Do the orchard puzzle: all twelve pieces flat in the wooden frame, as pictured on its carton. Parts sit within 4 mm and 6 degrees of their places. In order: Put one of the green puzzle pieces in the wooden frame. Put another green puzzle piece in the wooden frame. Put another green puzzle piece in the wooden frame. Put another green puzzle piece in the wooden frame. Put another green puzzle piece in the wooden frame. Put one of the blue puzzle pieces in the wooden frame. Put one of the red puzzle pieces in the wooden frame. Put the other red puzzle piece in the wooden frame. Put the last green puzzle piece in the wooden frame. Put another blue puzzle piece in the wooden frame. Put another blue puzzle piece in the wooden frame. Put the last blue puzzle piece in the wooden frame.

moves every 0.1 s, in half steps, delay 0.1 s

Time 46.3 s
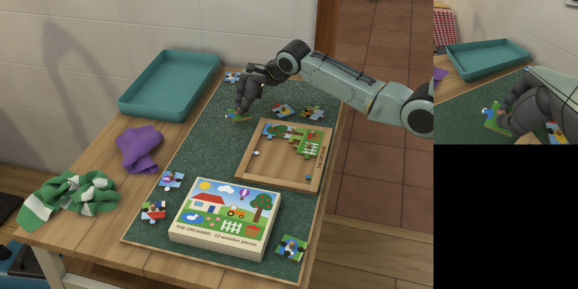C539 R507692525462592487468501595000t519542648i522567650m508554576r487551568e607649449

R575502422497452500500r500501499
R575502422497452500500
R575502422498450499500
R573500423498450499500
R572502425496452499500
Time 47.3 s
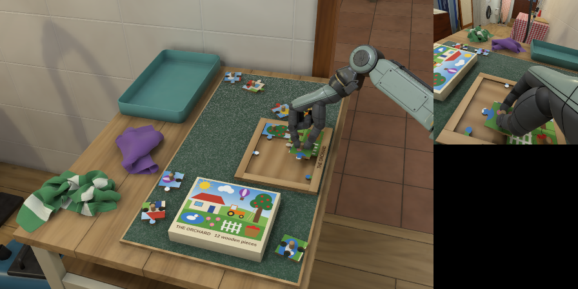C539 R544696486487592463408502538000t519542648i522567650m508554576r486551567e629653429

R503534497497488497500
hold
R500502500
R501500498
hold
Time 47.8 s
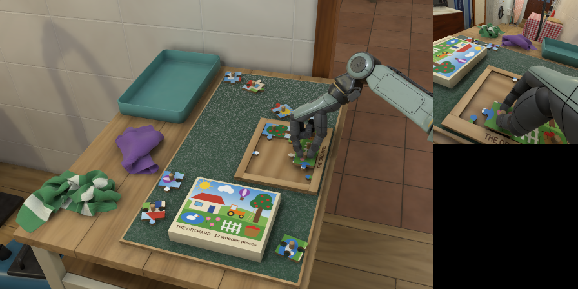C539 R544700485490592461406504533000t519542648i522567650m508554576r486551567e628653431

R500500500502502501500
R500502500502506504500
R501506498502506504500
R501508498
R500510497
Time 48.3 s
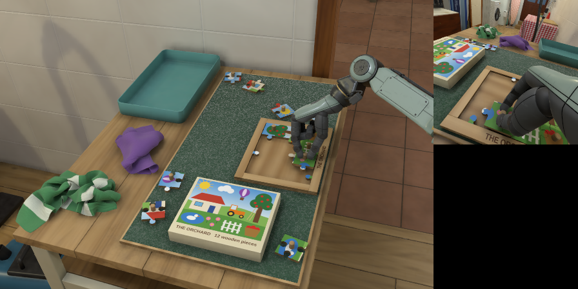C539 R544702485487592463407501536000t519542648i522567650m508554576r486551567e629653428

R500512500t502510497i501490497
R502512501
R503508503
hold
hold
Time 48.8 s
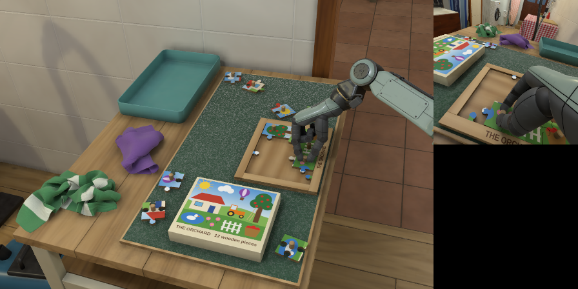C539 R544704485487592463407501536000t520542648i522568651m508554576r486551567e629653428

hold
R500502500502498501500
R498500499500496503500
R498502499
R502504501
hold
